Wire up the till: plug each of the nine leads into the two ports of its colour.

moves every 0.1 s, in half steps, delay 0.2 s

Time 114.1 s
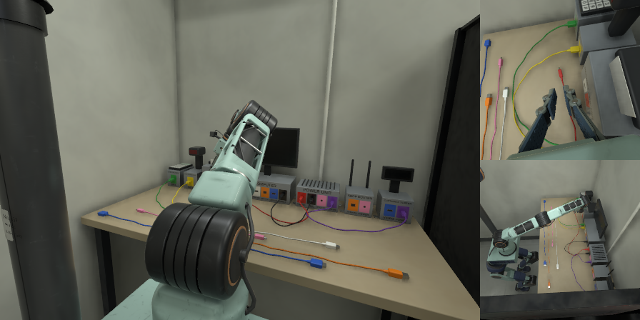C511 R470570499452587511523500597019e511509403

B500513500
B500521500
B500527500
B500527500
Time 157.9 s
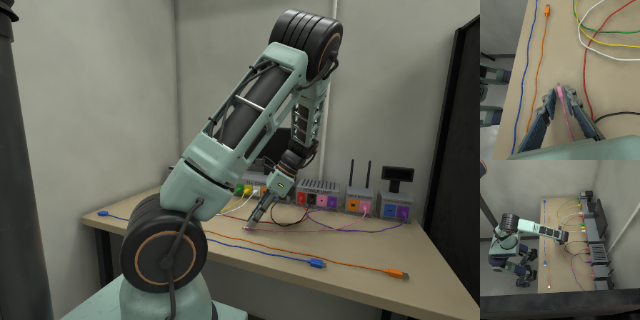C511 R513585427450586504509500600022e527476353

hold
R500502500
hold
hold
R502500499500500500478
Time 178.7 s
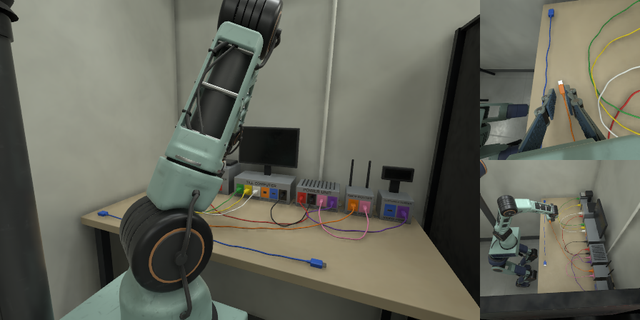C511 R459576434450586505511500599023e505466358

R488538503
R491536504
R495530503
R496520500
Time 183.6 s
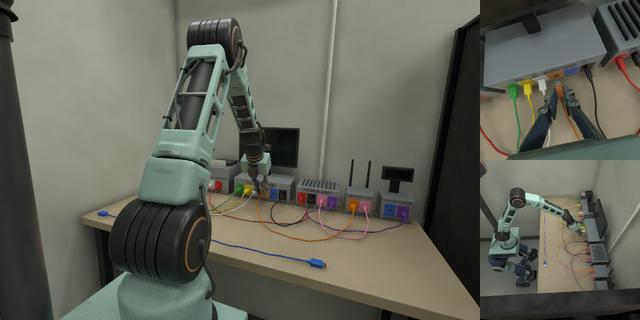C511 R525579479519587546592500462015e490471376

R507500519
R507498519
R509498522504500498500
R510496526506500499500
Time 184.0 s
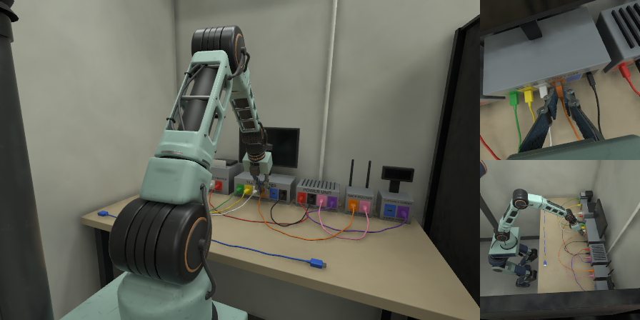C511 R526579483519587545592500462015e491473379

R512496530508500498500
hold
R510494522
hold
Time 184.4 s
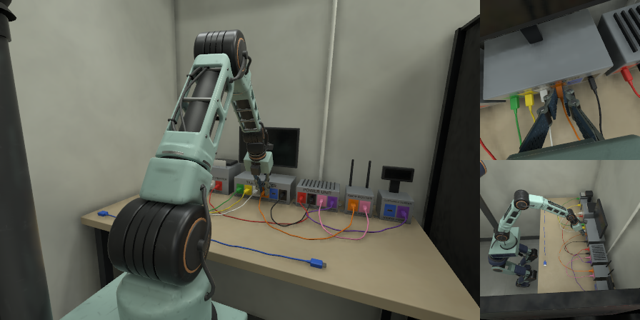C511 R527579485519587546592500462015e492474381

hold
R507496514505500497500
R503498505504500498500
R500498500
R498498496502500499500
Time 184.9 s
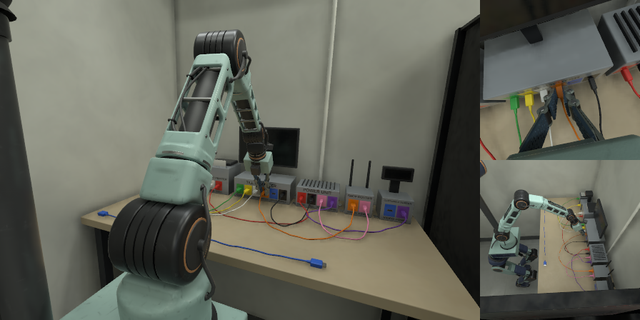C511 R527579485519587546592500462015e492474381

hold
hold
R499498498500500500510
R500498500500500500508
hold
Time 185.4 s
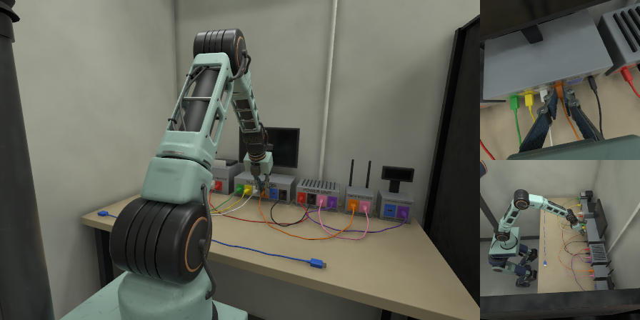C511 R527579485519587546592500462015e492473380

hold
hold
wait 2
R497488495
R496474487
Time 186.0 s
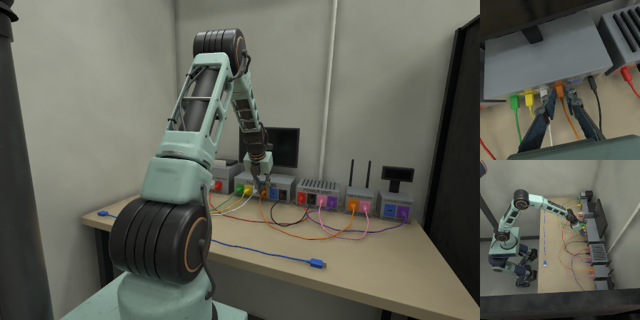C511 R527579485519587546592500462023e492473380

R497456466500506500500
R503450443500516500500
R513462416500526500500
R523486400498536501500
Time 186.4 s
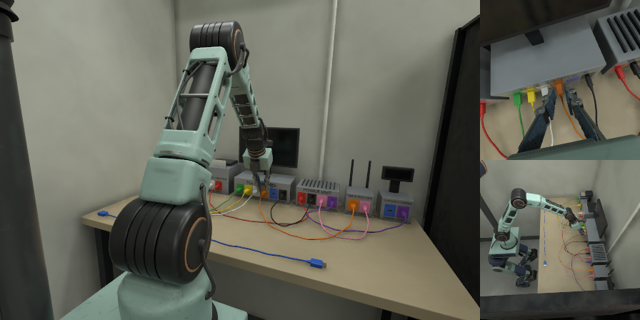C511 R527574482520587546592500460023e490470376

R525498395498544501500
R523500400500546500500
R522500403499548498500
R522502407497548499500
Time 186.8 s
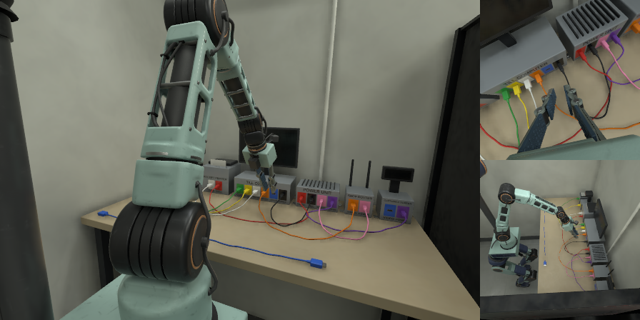C511 R530569462530587540579501439023e482463363

R519502411498550501500
R517502412498550501500
R517500412497550499500
R517502412497550499500
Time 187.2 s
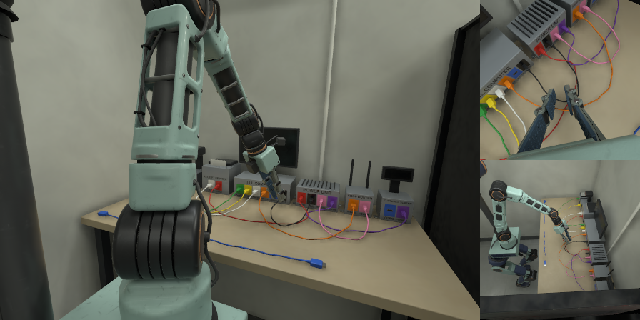C511 R535569441542587527552501415023e477460354

R519502411497550499500
R520502408498550501500
R517502407500550500500
R520504404499548498500
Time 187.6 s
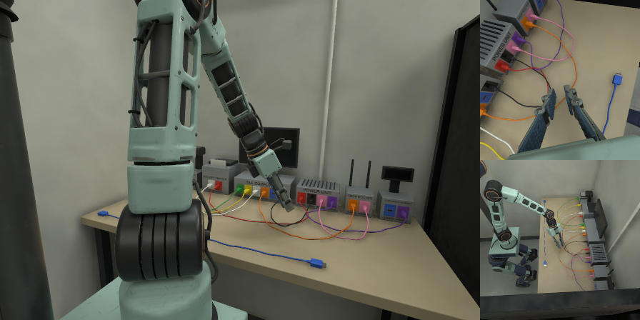C511 R538569422549587509518500402023e477458348

R520512404497544499500
R520520404498542501500
R519524415500534500500
R515526430500524500500
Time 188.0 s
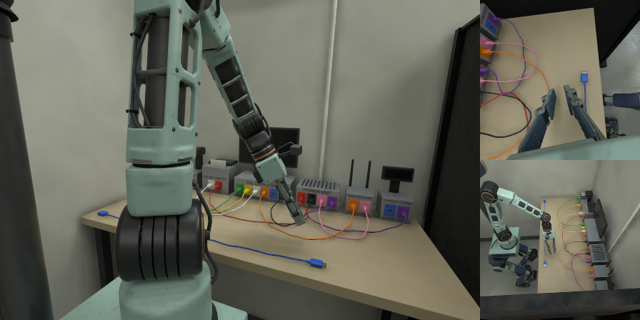C511 R543570401549587492483500402023e478457343

R509522454498514501500
R505514473498508501500
R501508488
hold
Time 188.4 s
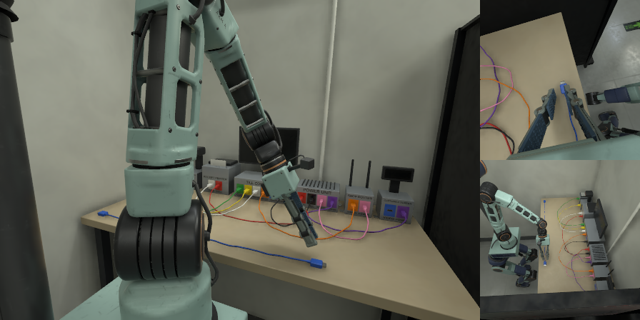C511 R546576386546587482464500407023e479457341

R500500500
hold
hold
hold
R502510499500500500508
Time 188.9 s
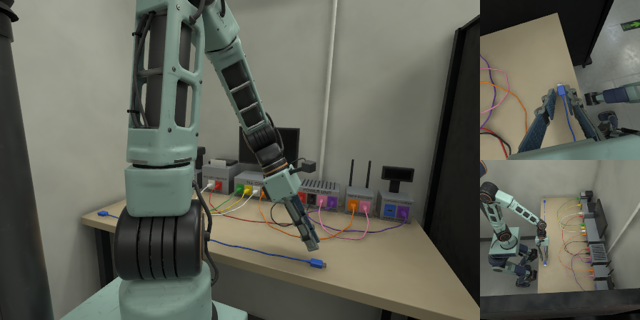C511 R546576384546587481463500407023e480457341

R504522498
R507532497
R507538497
R506536499
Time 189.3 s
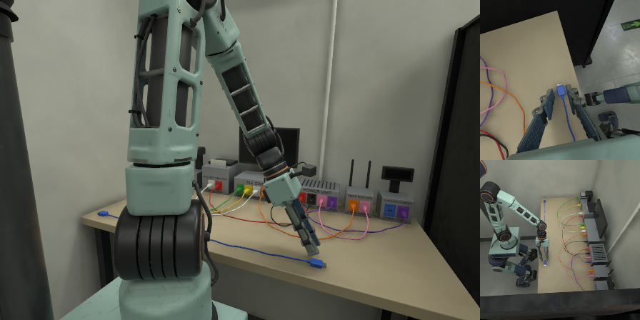C511 R547580384546587481463500407031e479457344

R504528498
R504520498
R502512499
hold
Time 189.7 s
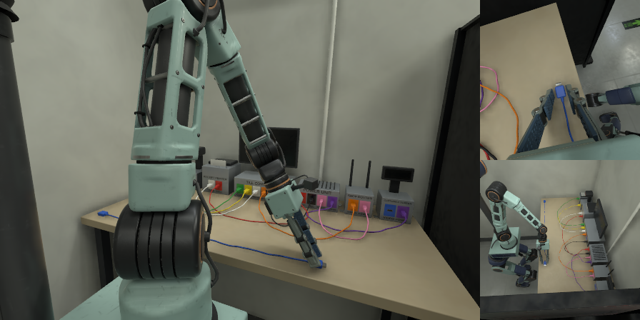C511 R548587383546587481463500407031e479459352

R500502500
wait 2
R500502500500500500490
R500502500500500500490
R500502500500500500490
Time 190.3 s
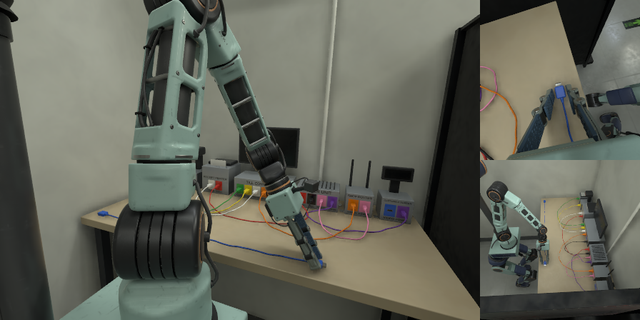C511 R548588383546587481463500407031e479459353

R500502500500500500478
hold
hold
hold
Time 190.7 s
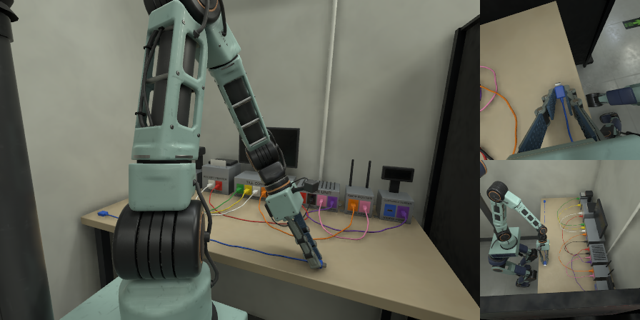C511 R548588384546587481463500407021e479459353

hold
hold
hold
R500488500
R503470501
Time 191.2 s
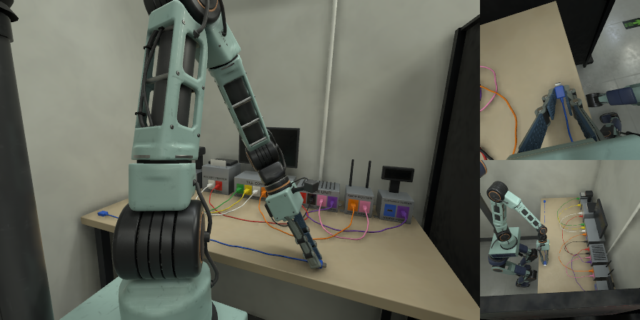C511 R548588384546587481463500407021e479459353

R510444506500492500500
R522432514500482500500
R551442531500472500500
R576464547500462500500
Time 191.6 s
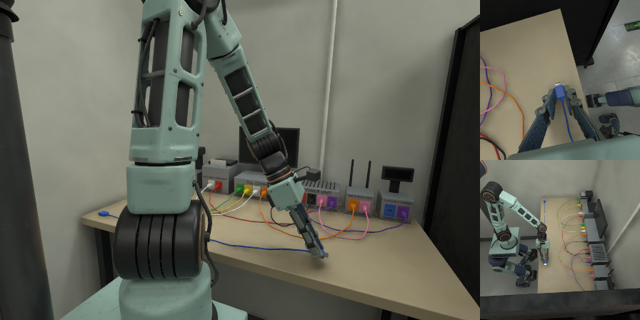C511 R550579385547587484467500406021e480458346

R585482557498456501500
R586488554500452500500
R583490551502450499500
R581492548502448499500
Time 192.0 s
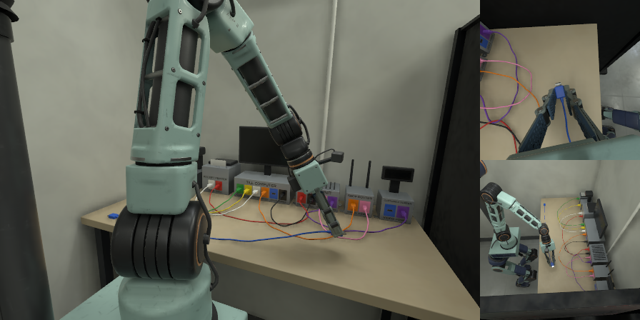C511 R565572395548587497495499400021e482458345

R582494545500448500500
R582496545501448502500
R582496545501448502500
R581498543500448500500
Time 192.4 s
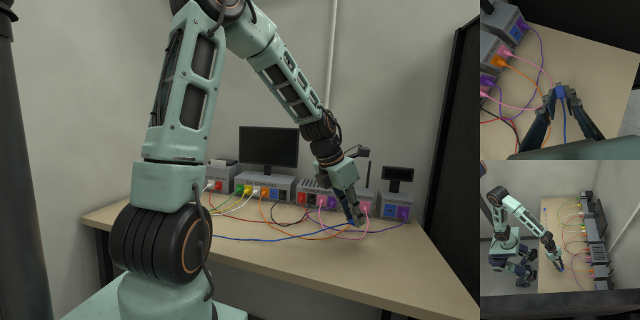C511 R583570405545588515532499405021e489460352

R582500545500448500500
R584500546501448502500
R588500549501448502500
R589502550502450499500
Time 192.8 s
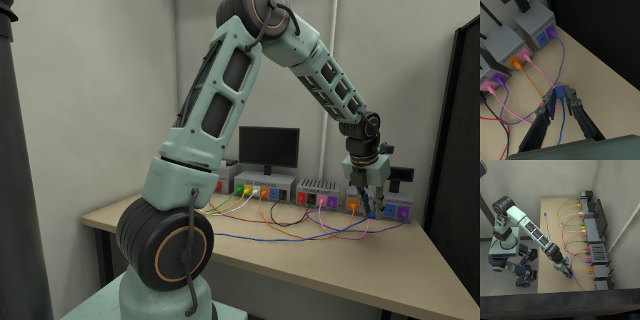C511 R601570414536589530565499424021e506465354

R587512556502456499500
R583524557500462500500
R566536553500472500500
R547542546501480497500
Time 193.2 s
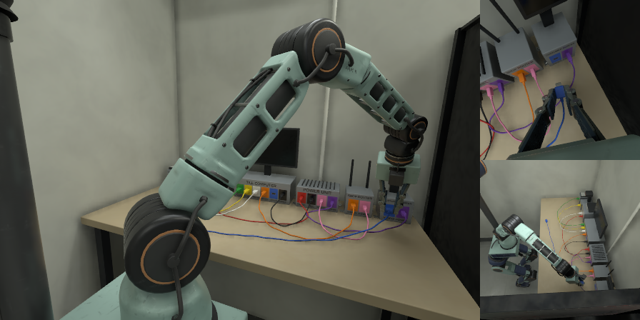C511 R621571425522589540587500451021e529479356

R525532537
R510514526
R504502513500500500500
hold
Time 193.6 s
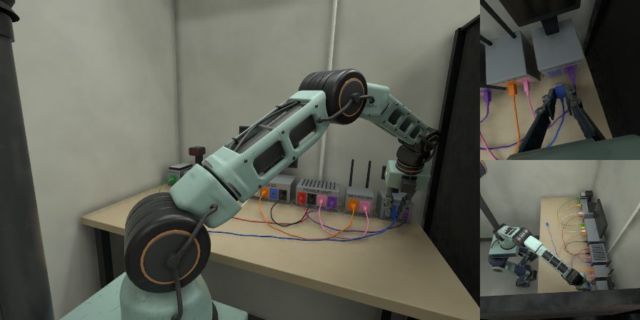C511 R630578434518589543592500462021e542495361

hold
R498500501
R499500503
R501500506
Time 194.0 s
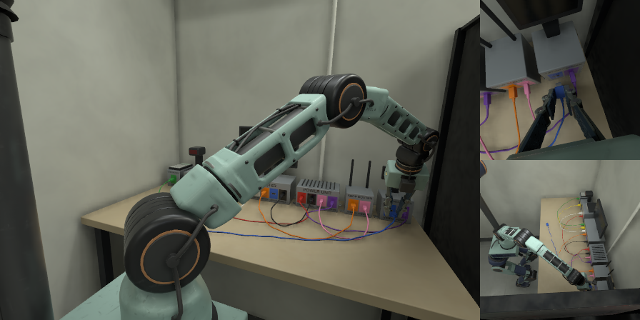C511 R630578435517589542592500462021e543496363

R503500512
R507502519
R509502522
R510500520
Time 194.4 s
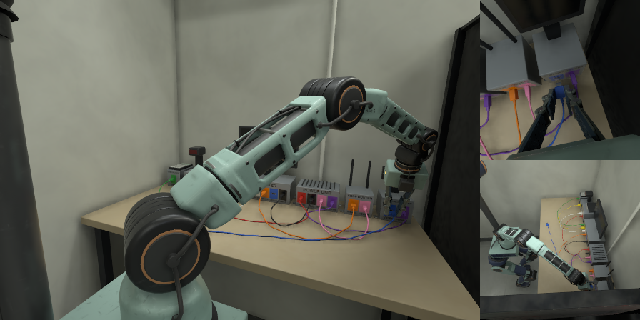C511 R630578437517589542592500462021e544497363

R508498516502502499500
R506498517
R506498522503500496500
R507498528505500496500
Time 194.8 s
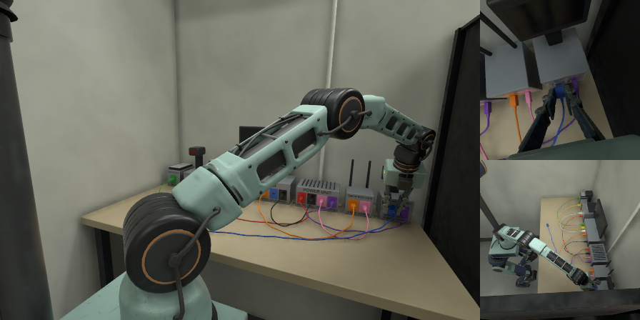C511 R632579440517589542592501461021e545502366

R507496532507500497500
hold
hold
R503496525
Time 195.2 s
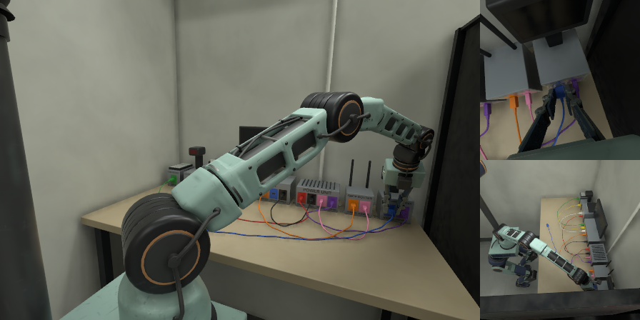C511 R632579441517589541592500461021e545504368

R503496525507500497500
hold
R502496523
R501496515505500497500
R499498507504500498500
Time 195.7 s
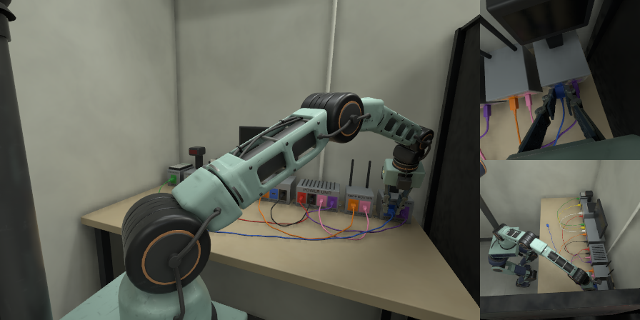C511 R632579441518589542592500461021e545504368

R499498503502500499500
R497498499
R497498499
hold
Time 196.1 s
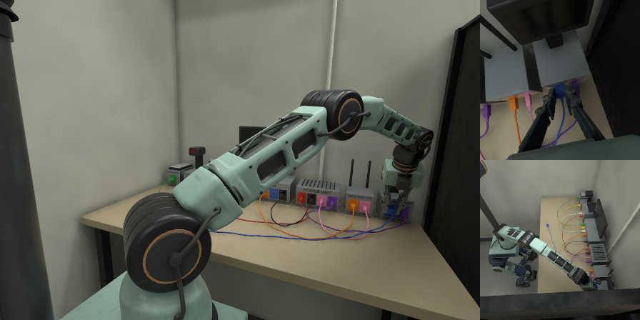C511 R632579441518589542592500461021e545502367

hold
R497498499500498500510
R497498499498498501508
R500498500
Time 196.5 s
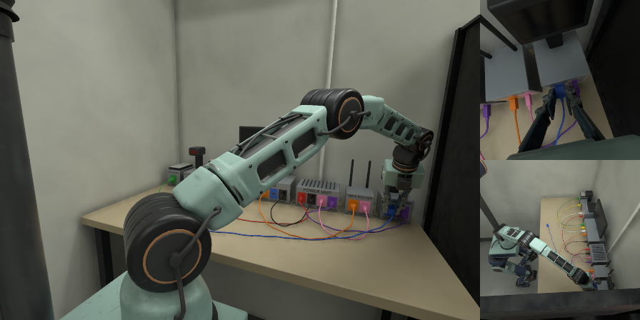C511 R632579441518589543592500461021e545502367

R501502502500500500500
R500500500
hold
hold
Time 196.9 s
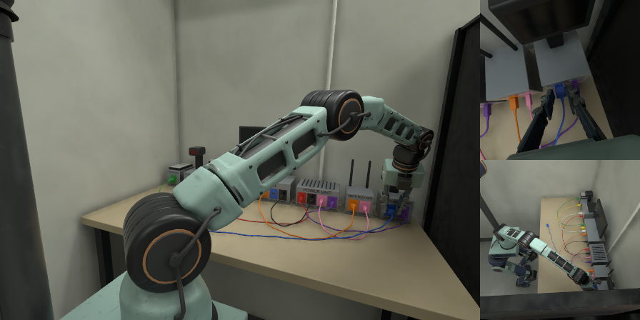C511 R632579441518589542592500461029e545502367

hold
R497488495
R493474490
R473456482500496500500
R447450479500490500500
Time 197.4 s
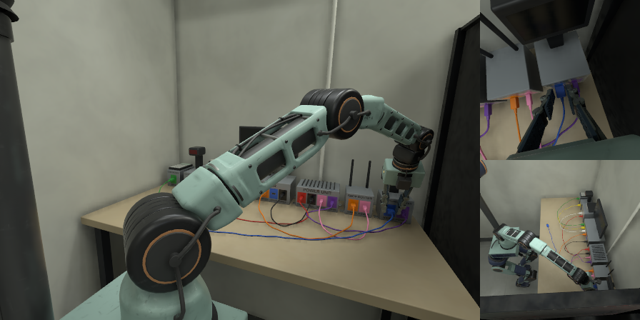C511 R632578441518589542592500461029e545501367

R416462483500482500500
R393486490501476502500
R384500494501470502500
R381502493501466502500
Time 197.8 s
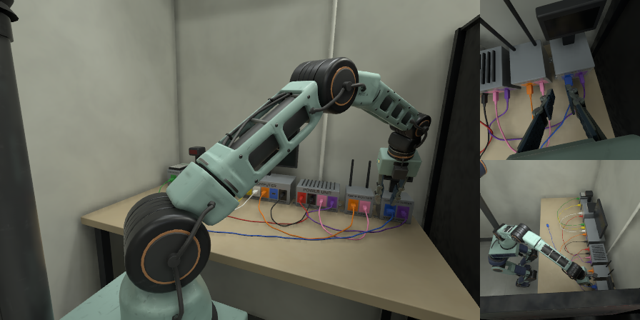C511 R621569437515589544595499468029e537488361

R381502493499464503500
R384502494499462503500
R386502493499460503500
R389500491501460502500
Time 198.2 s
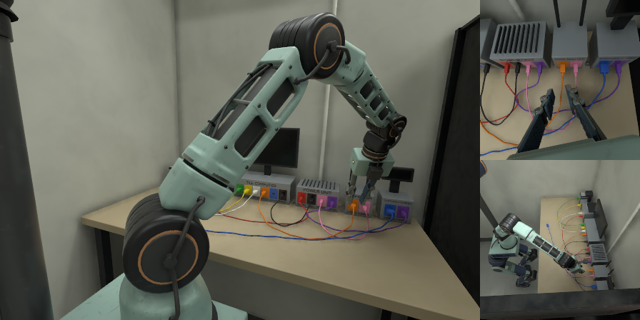C511 R596569436505588547600499491029e527476353

R391500491501458502500
R393502490501456502500
R395502491499458503500
R393500490499456503500
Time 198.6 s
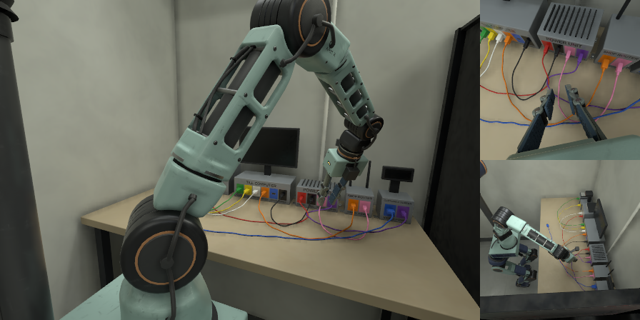C511 R574569434493588547598499517029e519469347

R395500489501456502500
R393500490501456502500
R391500491499458503500
R391500491499458503500
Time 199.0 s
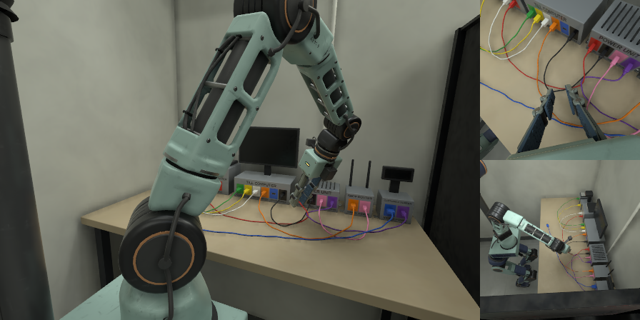C511 R548569432476588542586499551029e513466345

R391502491499458503500
R390502489500458504500
R388500490501460502500
R388500490501462502500
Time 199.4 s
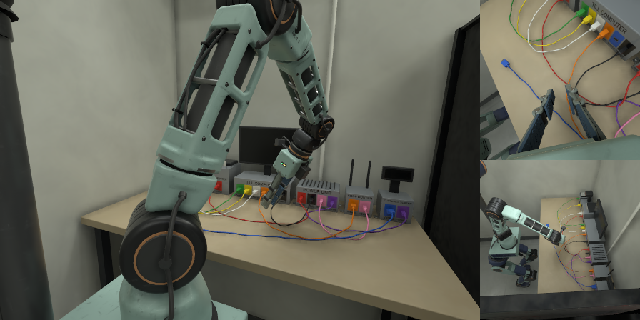C511 R524569429464588532566500575029e507463345

R385500491499464503500
R385504491499464503500
R387510491501468502500
R390516489501472502500
